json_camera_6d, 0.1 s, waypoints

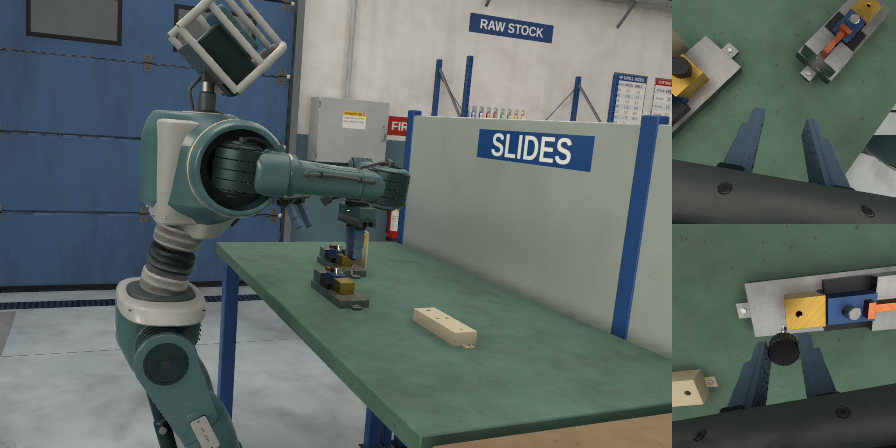R 44 72 1638, -8 99 14, -48 -17 86, 27. L -97 -1 1894, 40 89 -22, -61 8 -79, 36. Base. Camera 451, 7 -99 -15
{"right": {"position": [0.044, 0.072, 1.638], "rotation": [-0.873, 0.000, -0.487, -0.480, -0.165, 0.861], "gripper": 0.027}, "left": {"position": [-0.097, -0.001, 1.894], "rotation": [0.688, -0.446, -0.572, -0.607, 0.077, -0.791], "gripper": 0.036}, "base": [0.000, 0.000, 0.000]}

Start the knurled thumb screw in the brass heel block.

{"right": {"position": [0.029, 0.080, 1.654], "rotation": [-0.847, 0.009, -0.531, -0.526, -0.164, 0.835], "gripper": 0.000}, "left": {"position": [-0.096, -0.002, 1.895], "rotation": [0.683, -0.447, -0.578, -0.614, 0.077, -0.785], "gripper": 0.036}, "base": [0.000, 0.000, 0.000]}
